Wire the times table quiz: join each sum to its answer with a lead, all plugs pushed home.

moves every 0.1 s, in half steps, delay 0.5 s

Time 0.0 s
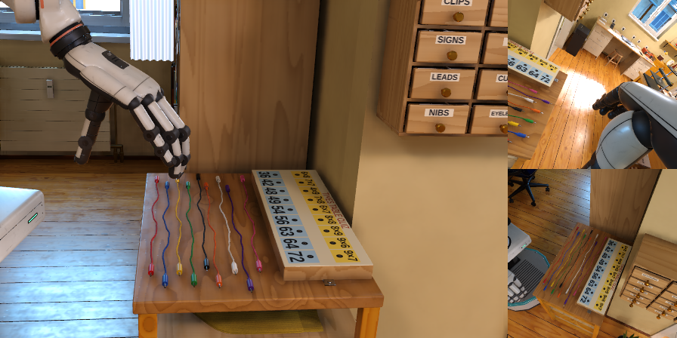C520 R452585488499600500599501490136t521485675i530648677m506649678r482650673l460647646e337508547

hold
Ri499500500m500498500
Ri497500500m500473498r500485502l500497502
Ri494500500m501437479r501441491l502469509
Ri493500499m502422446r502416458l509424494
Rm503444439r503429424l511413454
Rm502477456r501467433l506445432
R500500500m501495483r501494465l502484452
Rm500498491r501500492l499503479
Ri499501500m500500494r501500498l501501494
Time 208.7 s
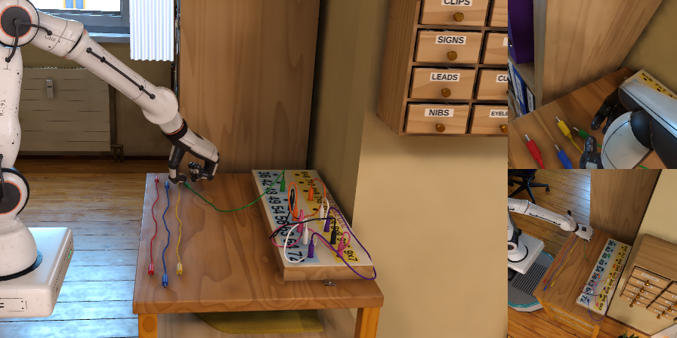C520 R460660647484598514583506555003t525549654i525585657m509561605r486557594l469555584e379540560

hold
Rt500504500i501495500
Rt500503500i500495500
Rt500498500i500498500
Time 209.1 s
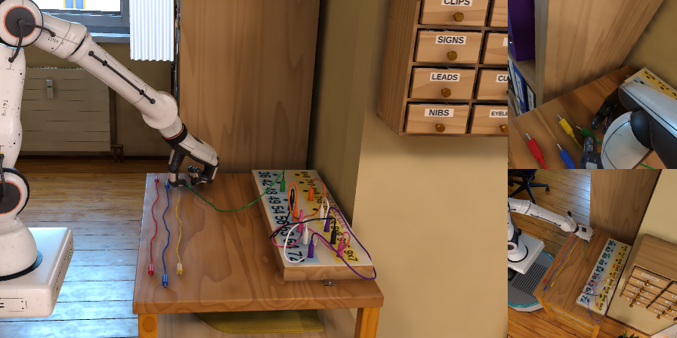C520 R459662647484598514583506555003t525549654i525585657m509561605r486557594l469555584e380540561

Rt500502498i500498498m500500499r500500499l501500499
R499500498t501506496i501494496m500500496r500500496l501501497
Rt501510495i501492495m500500495l501501496
R499500498m500500495r500500496l501501496
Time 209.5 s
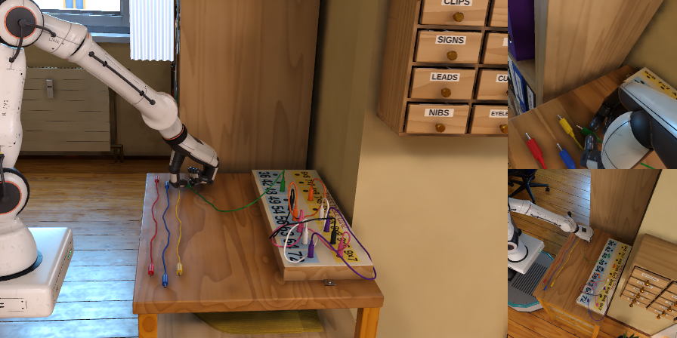C520 R460662647484598514583506555000t525552654i526581657m509562605r486557594l469555584e380540561

Rt501510496i502491496m500500495r500500496l501501496
R501500498m500500496r500500496
Rm500500496r500501496l500501497
R498500499i501491495m500500496r500501496l500501497
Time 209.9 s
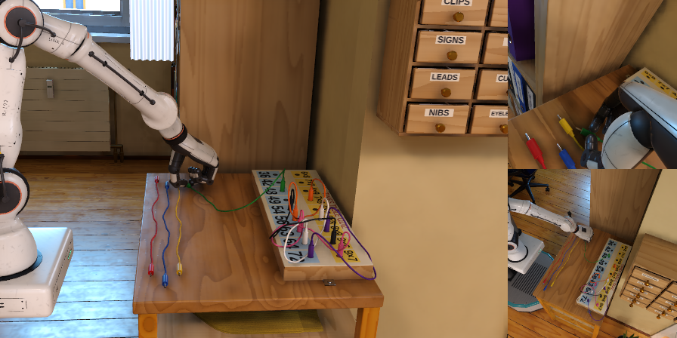C520 R460662647484598514583506555000t525552654i526579656m509562604r486557593l470555583e380540561

hold
Rm500500496r500501496l500501497
hold
Rm500501497r499501497l500501498
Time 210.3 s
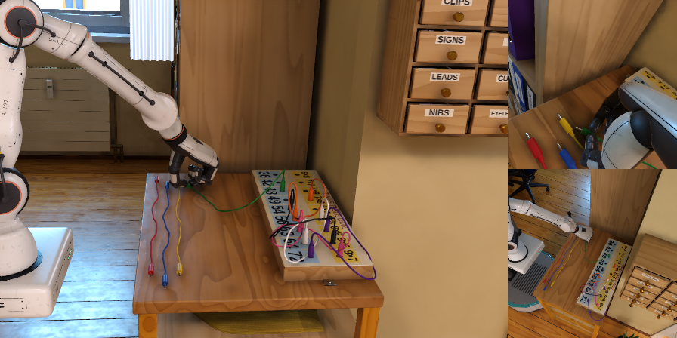C520 R460663647484598514583506555000t525553654i527578656m509562597r486557587l470557578e380540561

hold
Rt502511495i502490495m500502498r499502499l500501499
R501484498t502513494i502488494r500502499
R502464499r500502499
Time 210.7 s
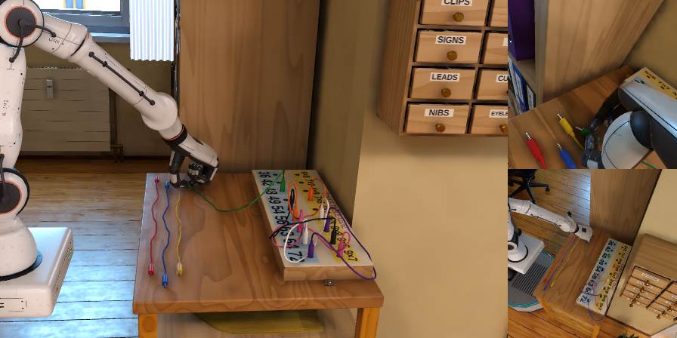C520 R459663647484598514583506555000t524553654i526578656m509562593r486558583l470558575e380540561

R515440500499500498500r500502499
R529424501495496497500
R544414505489494493500
R556410508486490490500
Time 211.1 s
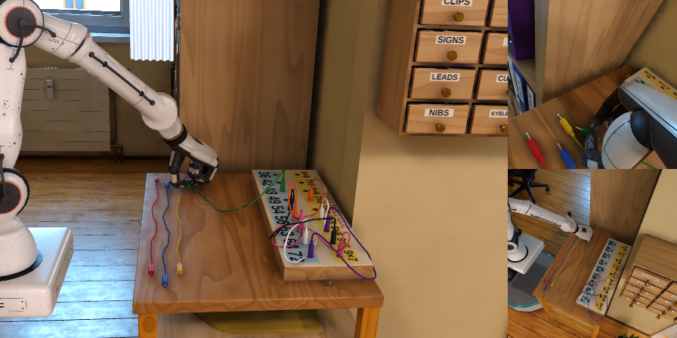C520 R459663647484598514583506555000t524553654i526578656m509564589r485559580l469560573e380540561

R558410509481486485500
R558414509478484482500
R561422512475482477500
R569432514472480472500
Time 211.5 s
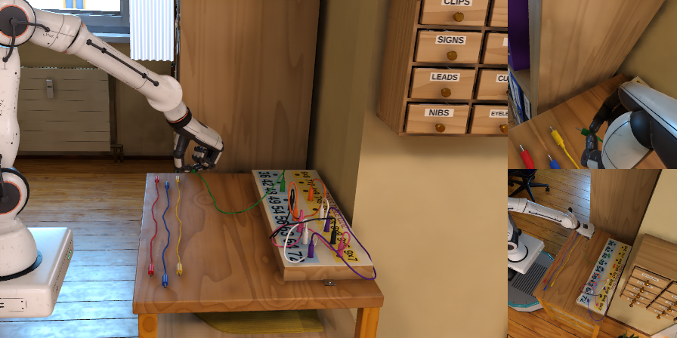C520 R464649648486598512583505556000t524553654i526578657m509564589r486561579l469560572e377540558

R575454513471478470500
R581470515472476466500
R585486514474476464500
R590494513476476465500
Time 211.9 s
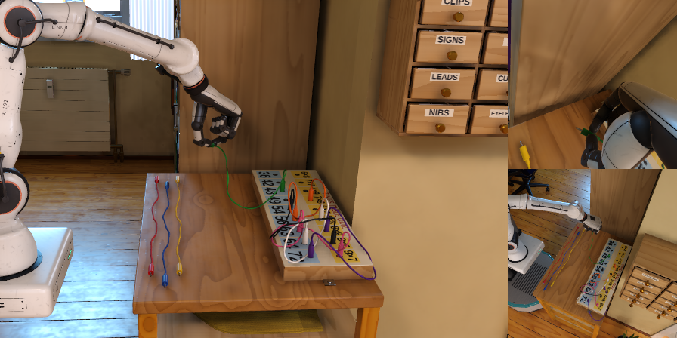C520 R478630649497600496577504564000t524553654i526578657m509564589r486561579l469560572e380540561

R594502512478478465500
R594504512482480466500
R595502510487482472500
R597502509490484477500
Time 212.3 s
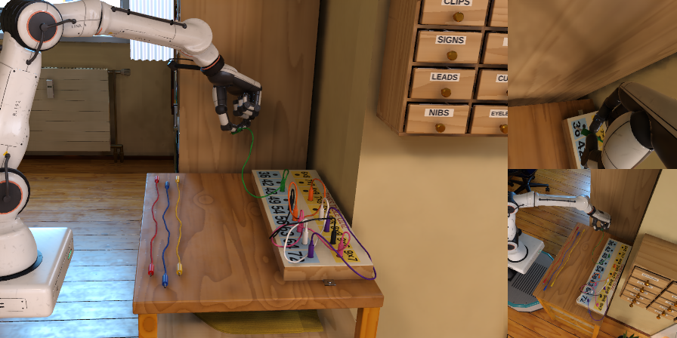C520 R496621652522595477566503575000t524553654i526578657m509564589r486561579l469560572e387543568

R601512508493488480500
R597524507494490482500
R577550499
R549578494
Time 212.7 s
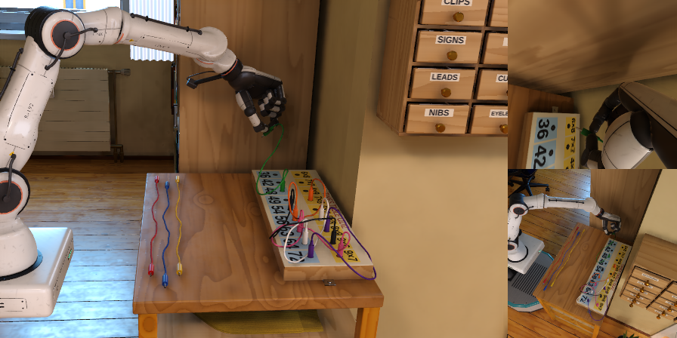C520 R518621654547582468554502584000t524553654i526578657m509564589r486561579l469560572e396548576

R527592491
R513590491
R503570495
R499552496
